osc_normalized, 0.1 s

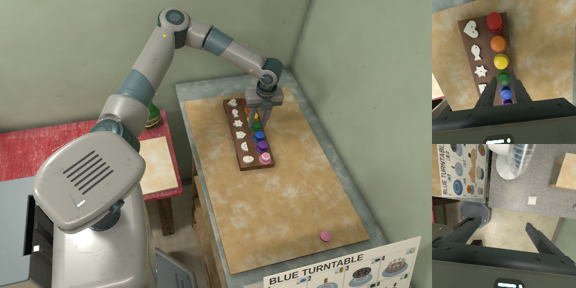R 344 -494 1340, 0 0 -100, 0 -100 0, 128. L 575 424 929, -1 0 -100, 100 -7 -1, 41. Base. Camera 167 -302 1888, 19 56 -81, 97 -24 6

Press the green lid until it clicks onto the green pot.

[0.000, 0.000, 0.000, 0.000, 0.000, 0.000, -1.00, -0.004, -0.005, 0.018, 0.000, 0.000, 0.000, 0.24, 0.000, 0.000, 0.000]
